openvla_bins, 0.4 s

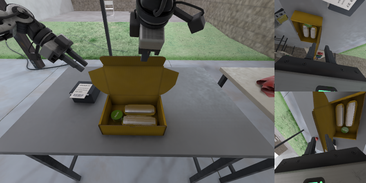R 22 -121 331, -7 23 97, -3 97 -23, 32. L -225 -105 443, 64 55 53, 1 -70 72, 30. Base. Head 0 42. Camera 464, 0 -74 -67

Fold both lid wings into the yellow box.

207 125 144 81 77 154 68 128 128 128 128 128 128 70 128 128 128 128 128
